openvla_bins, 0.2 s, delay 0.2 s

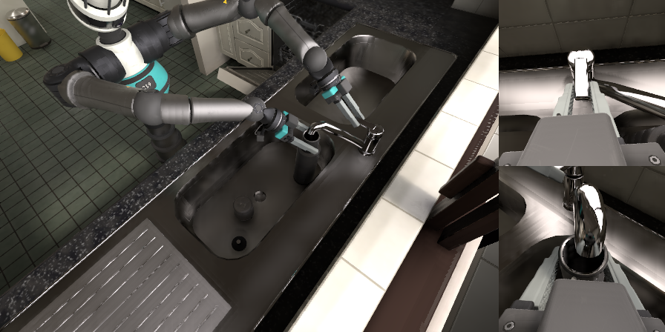R 205 -76 812, 84 37 39, -12 83 -54, 55. L 338 -143 796, 64 74 21, -65 66 -38, 22. Camera 880, -7 -55 -83

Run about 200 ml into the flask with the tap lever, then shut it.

128 128 128 128 128 128 144 128 125 124 134 121 132 50
